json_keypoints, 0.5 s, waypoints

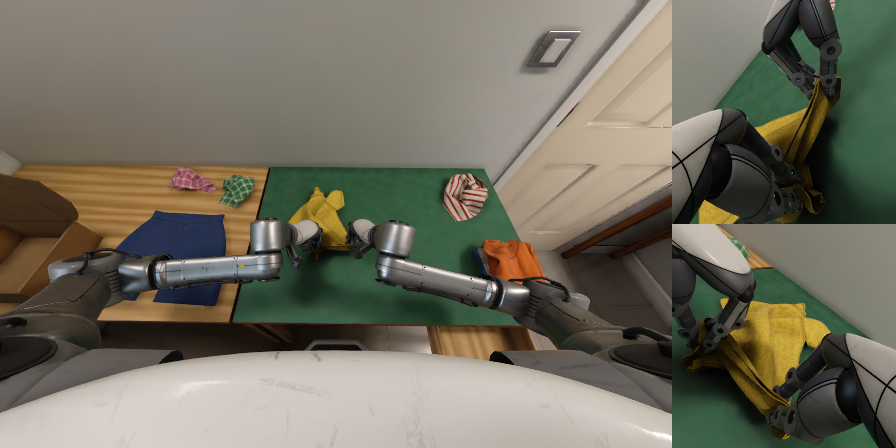R 469 -52 851, -6 16 -99, 94 34 0, 0, tips 18 48 134, 28 58 137, 3 50 134, -11 49 130. L 469 78 842, 0 -1 -100, -76 65 -1, 0, tips 17 -41 135, 26 -54 136, 4 -54 136, -11 -52 132. Base. Head 0 56. Camera 126 0 1498, 56 0 -83, 0 -100 0
{"right": {"points": [476.0, -71.5, 969.6, 459.3, -55.8, 851.4, 478.2, -49.1, 851.3], "thumb": [18.2, 48.1, 133.7], "index": [28.0, 58.1, 136.9], "middle": [2.8, 50.0, 134.3], "ring": [-11.3, 49.0, 130.2]}, "left": {"points": [468.9, 78.7, 961.9, 461.9, 84.1, 841.8, 477.1, 71.2, 842.0], "thumb": [16.9, -41.0, 135.0], "index": [26.2, -53.7, 135.5], "middle": [4.1, -54.3, 136.1], "ring": [-10.8, -52.1, 131.5]}, "base": [0.0, 0.0, 0.000], "head": [0.002, 0.978]}

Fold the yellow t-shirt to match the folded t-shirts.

{"right": {"points": [476.5, -73.0, 970.1, 459.9, -57.0, 851.9, 478.8, -50.3, 851.8], "thumb": [22.5, 82.7, 114.5], "index": [18.7, 31.1, 123.7], "middle": [5.7, 41.1, 128.4], "ring": [-11.2, 51.6, 131.3]}, "left": {"points": [468.9, 78.8, 962.2, 461.7, 84.2, 842.1, 477.0, 71.3, 842.2], "thumb": [16.4, -42.4, 131.5], "index": [25.4, -63.1, 135.5], "middle": [5.1, -63.9, 134.6], "ring": [-11.8, -68.0, 131.9]}, "base": [0.1, 0.2, 0.000]}
